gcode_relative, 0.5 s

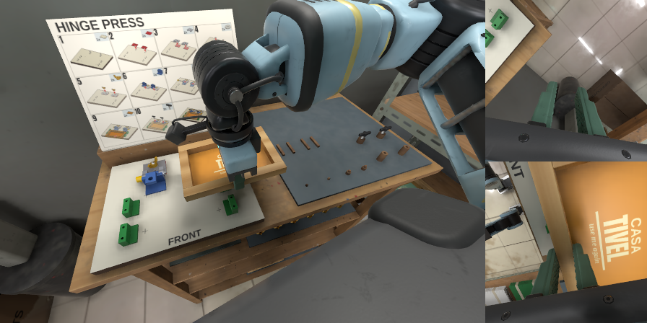R 407 -124 116, 0 -5 -100, 99 -14 0, 19. L 401 308 244, 0 1 -100, -42 91 1, 25. Base. Head -26 48. Camera 198 -34 422, 60 -29 -74, -44 -90 0

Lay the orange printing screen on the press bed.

T1 G91 G1 X-35.2 Y118.3 Z-4.0 A-0.4 B0.4 C0.1 S0.0
